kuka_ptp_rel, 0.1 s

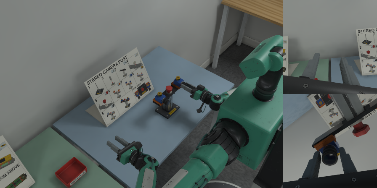R joints 13 49 -60 125 -57 -64 117, 522 -209 174, 100 1 0, -1 92 40, 40. L joints 34 87 -77 135 -51 -60 -75, 503 388 269, 100 1 0, 1 -96 -28, 44. Torso joints 718. Base. Camera -154 943 1444, 46 -53 -71, -75 -66 0

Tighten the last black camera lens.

R: PTP_REL {A1 1.80, A2 0.56, A3 -2.18, A4 0.03, A5 0.24, A6 -1.18, A7 -10.60}
L: PTP_REL {A1 0.02, A2 0.01, A3 0.02, A4 0.02, A5 0.05, A6 0.01, A7 -0.03}
